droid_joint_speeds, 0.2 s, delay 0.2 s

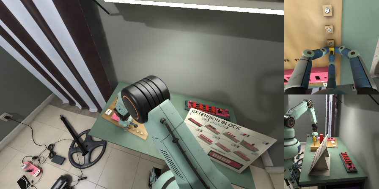R joints -55 54 99 -8 24 -73, 279 426 31, 0 1 -100, -72 70 0, 10, tips 0 -14 146, 12 7 146, -9 5 146. Torso joints 319. Base. Camera 40 231 803, 58 17 -79, 29 -96 0

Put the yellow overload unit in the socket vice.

[-0.02, 0.03, -0.11, 0.02, 0.08, 0.00, 1.00, 0.000, 0.000, 0.000, 0.000, 0.000, 0.000, 0.000, 0.000, 0.000, 0.000, 0.000, 0.000, 0.00]
